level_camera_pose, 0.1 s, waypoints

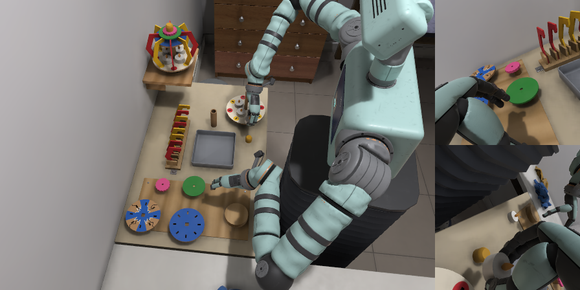R 123 997 837, -21 98 -1, 6 0 -100, 30, tips 13 15 104, 18 58 106, 4 57 106. L 24 991 547, -12 94 33, 98 7 16, 72, tips 13 3 105, 18 -82 106, 4 -82 106. Base. Camera 1082, 0 81 58, 100 0 0
R531749459479598499506500400030t500500500i500500500m500500500 L506748387488594533598507516072t500500500i500500500m500500500 B500500500

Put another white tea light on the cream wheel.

R536752478479598500499500400016t501509499i500495499m500497499 B499500499
